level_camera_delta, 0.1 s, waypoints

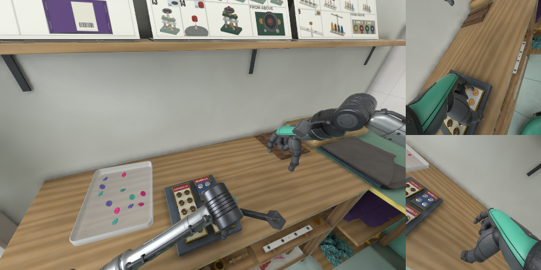R 241 320 372, 1 100 0, -36 0 93, 49, tips 15 3 125, 15 91 125, 6 43 74, -10 40 66, -22 39 60. L 72 468 248, -3 99 -11, -25 -11 -96, 34, tips 15 -14 125, 15 -83 126, 7 -43 74, -10 -40 66, -21 -39 60. Base. Head -6 26. Camera 521, 1 54 84, 100 -1 0

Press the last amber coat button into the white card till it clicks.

R500500500500500500501t500500500i500500500m500500499r500500499l500501499 L452472500500500500508t500505499i500496500m500500500r500500500l500500499 B500500500 E499501
